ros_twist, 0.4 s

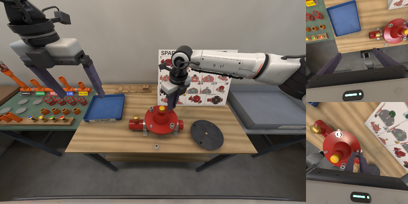R 489 -97 151, 0 0 -100, 57 -82 0, 18. L 409 250 318, 0 0 -100, -1 -100 0, 128. Base. Head 0 48. Camera 149 0 564, 67 0 -74, 0 -100 0

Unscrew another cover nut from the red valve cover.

right_twist: {linear: {x: -0.173, y: -0.042, z: 0.025}, angular: {x: 0.00, y: 0.01, z: -0.71}}
right_gripper: {position: 0.000}
left_twist: {linear: {x: 0.000, y: 0.000, z: 0.000}, angular: {x: 0.00, y: 0.00, z: 0.00}}
left_gripper: {position: 0.128}
cmd_vel: {linear: {x: 0.000, y: 0.000}, angular: {z: 0.000}}
head: {pan: 0.00, tilt: 0.00}
